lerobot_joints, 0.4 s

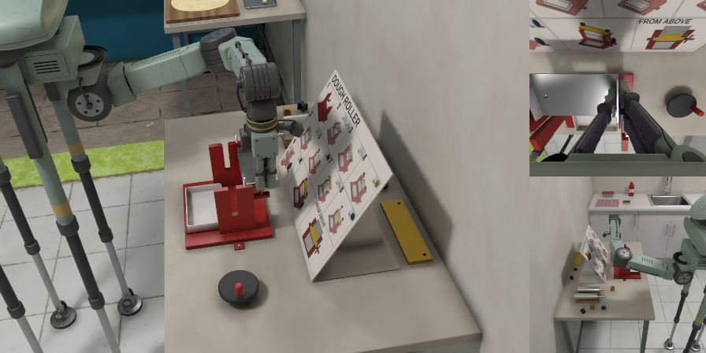R joints -2 103 77 86 -103 -104 93, 627 -364 136, -1 1 -100, 0 -100 -1, 2. Torso joints 606. Base. Camera 532 -1299 889, 8 78 -62, 99 -14 -5
{"j1.pos": -2.3, "j2.pos": 103.1, "j3.pos": 77.4, "j4.pos": 86.5, "j5.pos": -103.0, "j6.pos": -103.7, "j7.pos": 92.9, "grip.pos": 2, "t1.pos": 605.8, "forward.pos": 0.0, "left.pos": 0.0, "turn_left.pos": 0.0}

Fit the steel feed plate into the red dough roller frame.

{"j1.pos": -2.6, "j2.pos": 102.1, "j3.pos": 77.9, "j4.pos": 87.3, "j5.pos": -102.1, "j6.pos": -103.1, "j7.pos": 92.7, "grip.pos": 0, "t1.pos": 606.2, "forward.pos": -0.1, "left.pos": 0.0, "turn_left.pos": 0.0}
